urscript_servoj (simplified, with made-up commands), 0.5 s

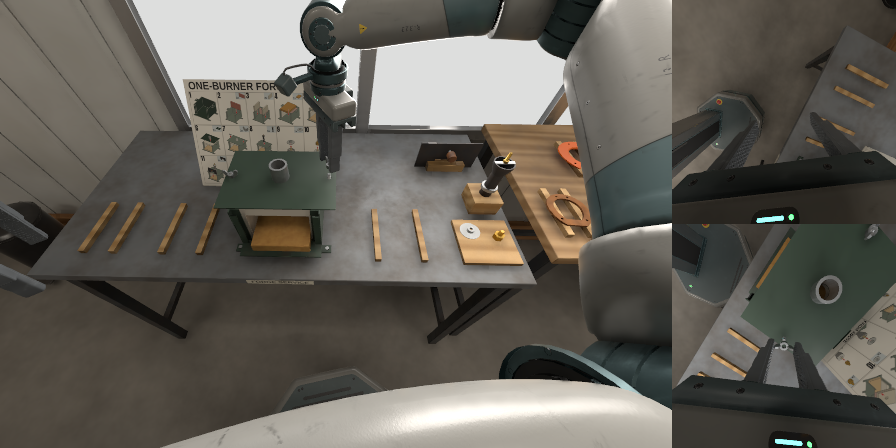R joints 108 25 -106 99 -75 80 -37, 601 -89 950, 0 0 -100, 95 30 0, 37. L joints 103 79 -86 130 103 -101 -17, 412 414 986, 0 0 -100, 94 35 0, 96. Torso joints 631. Base. Camera 127 -12 1348, 59 -12 -80, -19 -98 0
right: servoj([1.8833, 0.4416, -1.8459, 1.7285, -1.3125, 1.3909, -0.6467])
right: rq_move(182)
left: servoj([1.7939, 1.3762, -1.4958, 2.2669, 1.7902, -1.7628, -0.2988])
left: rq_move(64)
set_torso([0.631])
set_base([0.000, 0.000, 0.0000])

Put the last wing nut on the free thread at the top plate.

right: servoj([1.8501, 0.4377, -1.8601, 1.7386, -1.3483, 1.3614, -0.6226])
right: rq_move(255)
set_base([0.000, 0.000, 0.0001])
